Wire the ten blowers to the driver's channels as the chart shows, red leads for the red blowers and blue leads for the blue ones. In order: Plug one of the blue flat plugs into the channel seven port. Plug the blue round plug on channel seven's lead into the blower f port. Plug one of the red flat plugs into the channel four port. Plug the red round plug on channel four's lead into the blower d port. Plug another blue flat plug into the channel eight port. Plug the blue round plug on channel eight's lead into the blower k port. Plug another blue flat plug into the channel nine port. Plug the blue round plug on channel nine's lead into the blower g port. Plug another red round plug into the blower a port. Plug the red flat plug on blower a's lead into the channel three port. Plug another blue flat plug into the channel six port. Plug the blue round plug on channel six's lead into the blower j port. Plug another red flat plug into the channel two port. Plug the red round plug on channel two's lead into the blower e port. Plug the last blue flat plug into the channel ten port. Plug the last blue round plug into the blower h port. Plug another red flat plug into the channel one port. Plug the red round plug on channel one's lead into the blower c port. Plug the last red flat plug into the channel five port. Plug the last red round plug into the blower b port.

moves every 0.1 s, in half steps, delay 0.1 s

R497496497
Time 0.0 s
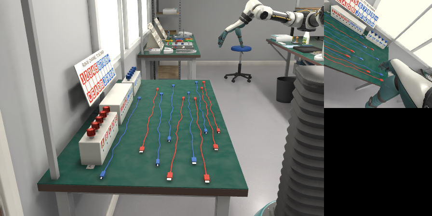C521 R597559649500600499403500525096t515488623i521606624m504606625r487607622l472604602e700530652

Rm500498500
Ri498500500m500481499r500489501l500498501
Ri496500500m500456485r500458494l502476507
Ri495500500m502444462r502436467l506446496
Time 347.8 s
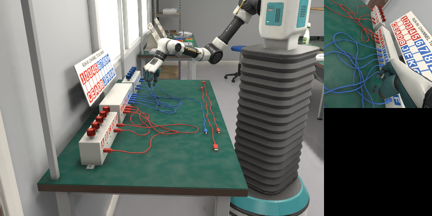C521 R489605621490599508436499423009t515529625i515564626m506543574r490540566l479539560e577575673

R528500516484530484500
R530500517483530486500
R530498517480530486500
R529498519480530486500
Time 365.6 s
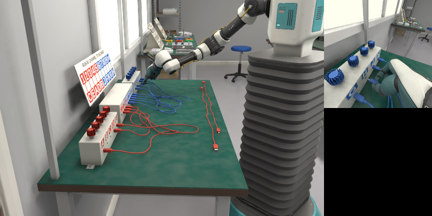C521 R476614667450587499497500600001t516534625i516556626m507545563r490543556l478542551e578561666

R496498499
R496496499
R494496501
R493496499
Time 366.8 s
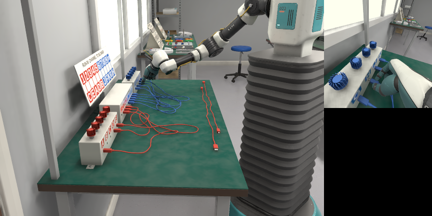C521 R473614667450587499500501600001t516535625i518556626m507545563r490543556l478542551e575563662

R491496492499508502500i500469483
R491496492500510500500t507529487i505470484
R488496493502508501500
R486498491502508501500
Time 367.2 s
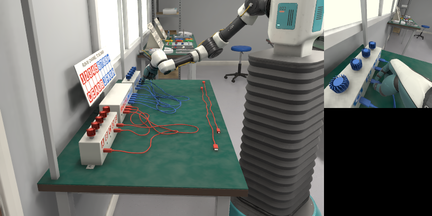C521 R472614667450587502505501600000t513536625i516556626m507545563r490543556l478542551e573564658

R485498493499508502500
R487498494499502502500
R487498497499496502500
R488498498500494500500
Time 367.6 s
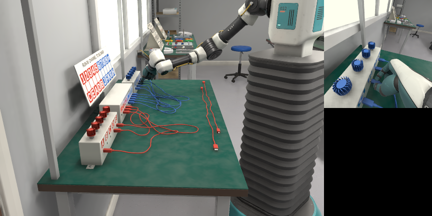C521 R471614666451587505510500599000t512536624i516557626m507545563r490543556l478542551e571565654

Rt510529487i506470485
hold
hold
R500496497t510526489i506473487
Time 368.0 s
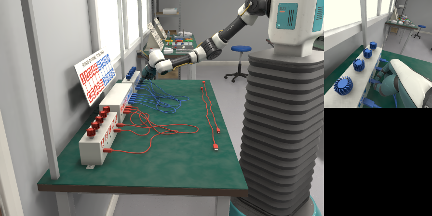C521 R471614666451587504508500600000t513536624i516557626m507545563r490543556l478542551e571565654

R504496498t507518493i503481492
R504496498500500500500t502506498i501493498
Rt499499500i500501500
Rt499498500i500503500
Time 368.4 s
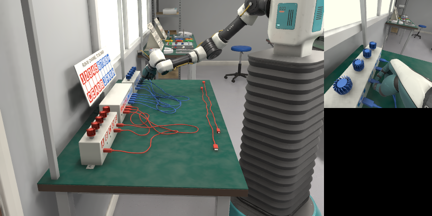C521 R471614666451587503508500600001t515535625i516557626m507545563r490543556l478542551e572564655

Rt499496500i499505500
Rt500495499i499506499m500499505r500500503l501498502
Rt501497499i499504499m500499504r500499504l500499503
Rm500499508r500498507l501498506
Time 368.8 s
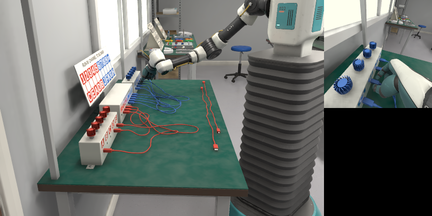C521 R471614666451587503508500600007t513531625i515562626m507544564r490543557l478542551e572564655

Rt501500500m500500504r500499504l500499504
Ri500499500m499501504r500501503
Rm499500502r500500502l500500502
Rm500500502
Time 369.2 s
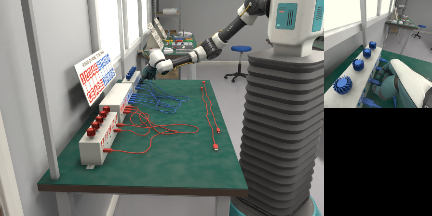C521 R471614666451587503508500600009t514530624i515564625m506544571r490542563l478540557e572564656

Rm500500502
Rm500500502r500500502l500500501
R506486499m500500502r500500502
R508474499r500499501
R516460493499496502500l501500501
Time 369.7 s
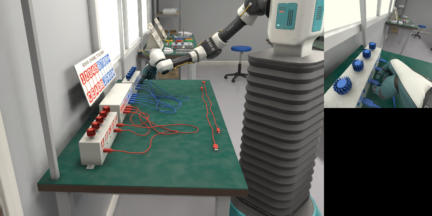C521 R472613666451587504508500600008t514530624i515563625m506543574r490541566l478540559e572564656

R524452481499490502500t501498500i500503500
R534458463500478500500
R539470450500470500500
R540482442500464500500
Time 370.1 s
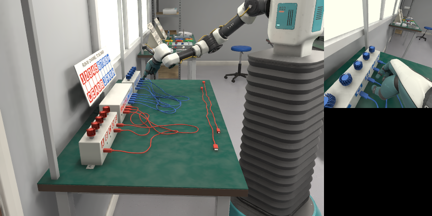C521 R477605661450587498497501600011t515528624i515565625m506544574r490540566l479539559e575558667

R536490439500462500500
R534496437500464500500
R534498437499464502500
R533500439499462502500
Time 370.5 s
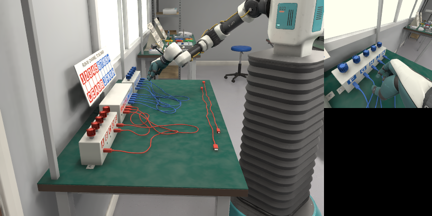C521 R485603648452586485471500596012t515528624i515566625m506544574r490540566l479540560e580551677

R532502440500462500500
R532502440500464500500
R533502439497464500500
R531502438497464500500
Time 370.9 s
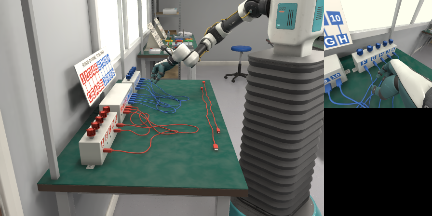C521 R492604635457586472446500584012t515528624i515566625m506544574r490540566l479540560e583548681

R530502439499464502500
R530502439499464502500
R531502438500462500500
R531502438500462500500
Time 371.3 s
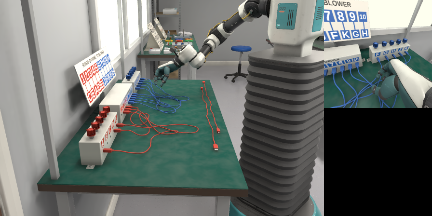C521 R499605622466585461426500567012t515528624i515566625m506544574r490540566l479540560e587549683

R530502436499464502500
R530502439499464502500
R530502439499464502500
R530502436499464502500
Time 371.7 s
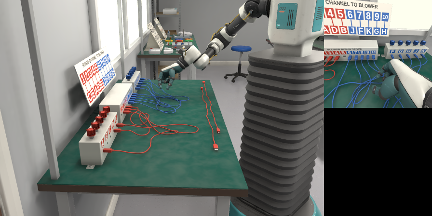C521 R506606608477585453410500544012t515528624i515566625m506544574r490540566l479540560e592555681

R530504436498464499500
R529502441498464499500
R526502446500468500500
R521500453499474502500
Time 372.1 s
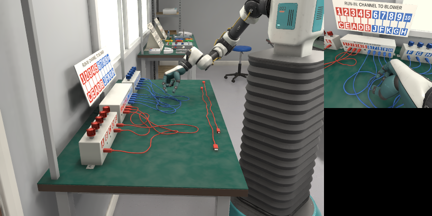C521 R512607596490585448402500519012t515528624i515566625m506544574r490540566l479540560e596563676

R518500463500480500500
R509498479500488500500
hold
hold
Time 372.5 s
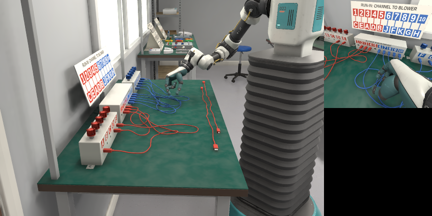C521 R515607589496585447400500507012t515528624i515566625m506544574r490540566l479540560e599568672

hold
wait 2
R500500497
hold
hold
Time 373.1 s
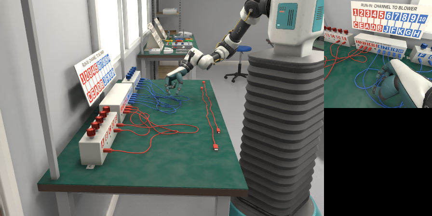C521 R515607590496585447400500507012t515528624i515566625m506544574r490540566l479540560e598567672

hold
B501502500
B503508500
B507518500
B511528500
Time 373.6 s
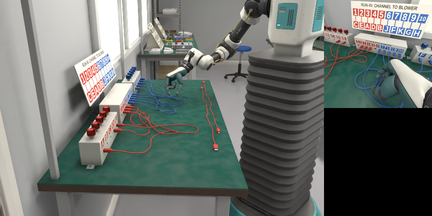C521 R515607589496584446400500507012t515528624i515566625m506544574r490540566l479540560e599568671

B514536500
B517544500
B520550500
B523556500
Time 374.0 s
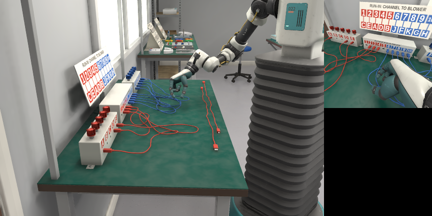C521 R521607573496584447400500507012t515528624i515566625m506544574r490540566l479540560e605568655

B524559500
B525562500
B525564500
B525564500
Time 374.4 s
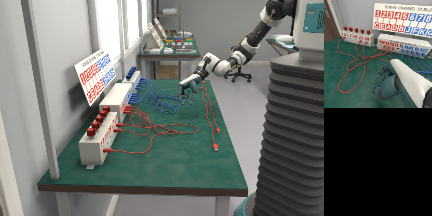C521 R530607548496584447400500507012t515528624i515566625m506544574r490540566l479540560e613568630

B525563500
B524560500
B522556500
B520550500
